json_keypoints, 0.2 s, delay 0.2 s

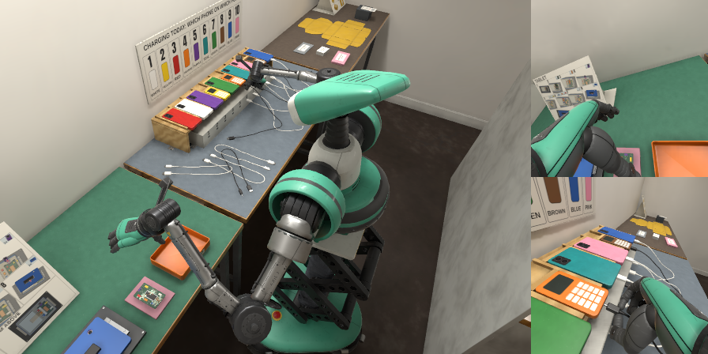R 638 -569 108, 41 0 -91, 0 -100 0, 1, tips 17 34 107, 19 57 108, 7 44 74, -10 40 66, -22 39 59. L 436 428 203, 7 -16 -98, -91 -42 0, 96, tips 15 12 123, 21 -106 124, 4 -106 125, -13 -107 122, -28 -104 102. Base. Camera -66 763 1014, 27 -64 -72, -89 -45 6
{"right": {"points": [589.4, -569.0, 217.9, 638.2, -558.6, 108.2, 638.2, -579.9, 108.3], "thumb": [17.4, 34.0, 106.9], "index": [18.7, 57.0, 108.3], "middle": [6.6, 43.6, 73.7], "ring": [-9.6, 40.2, 65.7], "little": [-21.7, 39.4, 59.3]}, "left": {"points": [427.1, 447.6, 320.9, 383.3, 403.7, 203.0, 488.4, 452.8, 202.7], "thumb": [15.1, 12.0, 123.1], "index": [21.1, -105.7, 124.2], "middle": [4.0, -106.2, 125.3], "ring": [-12.5, -106.9, 121.5], "little": [-28.1, -104.4, 102.2]}, "base": [0.0, 0.0, 0.000]}

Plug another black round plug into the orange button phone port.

{"right": {"points": [591.7, -569.6, 218.5, 640.6, -559.8, 108.9, 640.6, -579.8, 108.9], "thumb": [19.6, 50.6, 96.7], "index": [21.7, 42.4, 98.1], "middle": [6.6, 43.6, 70.7], "ring": [-9.6, 40.2, 62.7], "little": [-20.7, 39.4, 56.3]}, "left": {"points": [427.1, 447.7, 320.9, 383.3, 403.8, 202.9, 488.4, 453.0, 202.6]}}
